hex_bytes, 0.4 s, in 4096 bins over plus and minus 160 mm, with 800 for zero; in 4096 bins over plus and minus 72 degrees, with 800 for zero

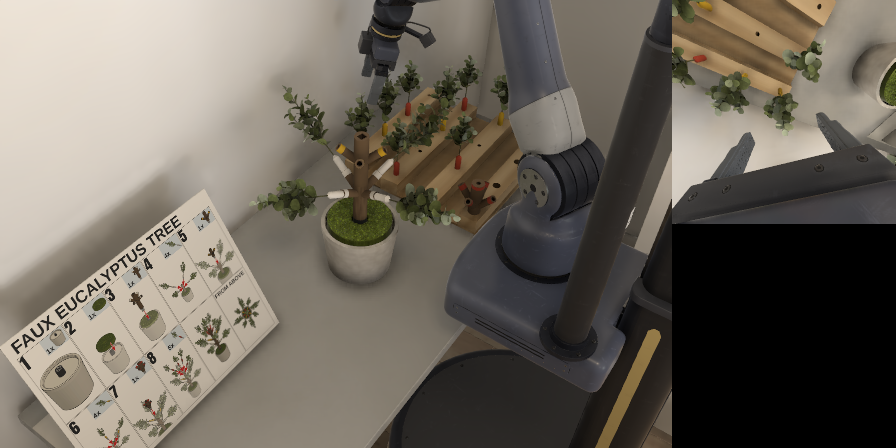R 66 940 1352, -23 97 -3, 9 -1 -100, 90. Base. Camera 1173, 0 71 71, 100 1 0

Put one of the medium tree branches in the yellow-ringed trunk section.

7EE7F9A738008008002DA800800800
